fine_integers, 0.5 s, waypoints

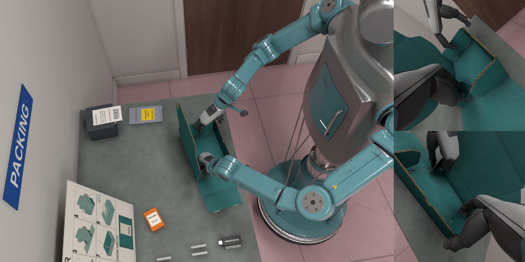R 495 -118 56, -7 -19 -98, 95 28 -12, 72, tips 15 2 124, 21 91 126, 4 88 125. L 551 64 26, 21 4 -98, -35 93 -3, 0, tips 16 -42 122, 18 -54 125, 4 -52 123. Base. Camera 647 649 1211, -7 -55 -84, -99 16 -2
49492,-11840,5647,18326,24663,-2982,7212,1500,236,12419,2113,9086,12572,400,8810,12503,55062,6450,2646,-5313,28821,66,0,1604,-4206,12237,1771,-5409,12522,416,-5223,12326,0,0,0

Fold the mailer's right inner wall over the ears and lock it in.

51233,-11918,5441,19242,24063,-3051,7392,1506,233,12419,2104,9028,12568,300,9197,12494,54623,6823,883,-5320,28997,342,51,1773,-6188,11356,1943,-3804,11839,488,-4669,12067,5,10,0
